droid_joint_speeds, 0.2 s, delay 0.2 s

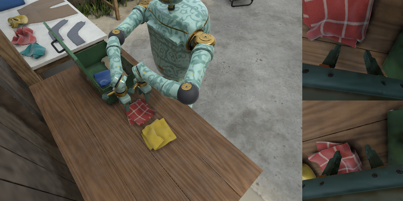R joints 98 -16 -102 49 -114 96 36, 528 117 57, 0 0 -100, 0 -100 0, 58. L joints 99 36 -103 123 110 -95 116, 398 125 51, 0 1 -100, 0 -100 -1, 56. Torso joints 257. Base. Camera 731 662 863, -35 -48 -81, -79 61 -2

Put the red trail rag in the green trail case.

[-0.07, 0.00, 0.08, -0.01, -0.01, -0.16, 0.06, 0.50, -0.07, 0.08, -0.02, 0.01, -0.09, 0.03, -0.07, 0.49, 0.000, 0.000, 0.000, 0.00]
